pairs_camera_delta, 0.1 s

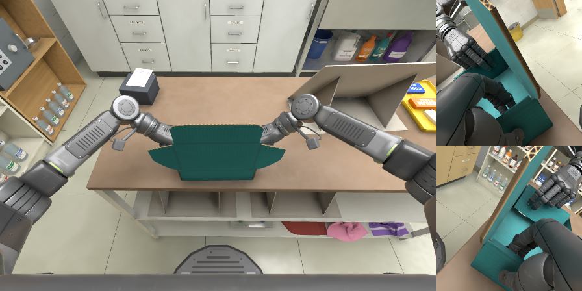R 109 49 653, -14 68 72, -98 1 -20, 4, tips 13 36 124, 22 56 126, 5 55 123, -10 44 55, -22 42 51. L -110 46 649, 21 67 71, -97 3 26, 24, tips 17 -28 124, 23 -68 125, 6 -67 125, -10 -42 59, -21 -40 55. Base. Head 0 55. Camera 1453, 0 -57 -82

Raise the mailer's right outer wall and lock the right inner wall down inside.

R: position x=+0 y=+0 z=+0 rotation rx=-0.1 ry=-0.1 rz=+0.0 grip=-4 thumb thumb_x=+1 thumb_y=+21 thumb_z=-8 index index_x=-1 index_y=-11 index_z=-4 middle middle_x=+1 middle_y=-6 middle_z=-3 ring ring_x=+0 ring_y=-1 ring_z=+0 little little_x=+0 little_y=+0 little_z=+0 | L: position x=-1 y=+7 z=+7 rotation rx=-0.5 ry=-3.5 rz=+2.5 grip=-18 thumb thumb_x=+0 thumb_y=-10 thumb_z=-2 index index_x=+0 index_y=+5 index_z=+0 middle middle_x=+0 middle_y=+4 middle_z=-1 ring ring_x=+0 ring_y=+2 ring_z=+3 little little_x=+0 little_y=+0 little_z=+0 | base forward=+0 left=+0 turn_left=+0.0
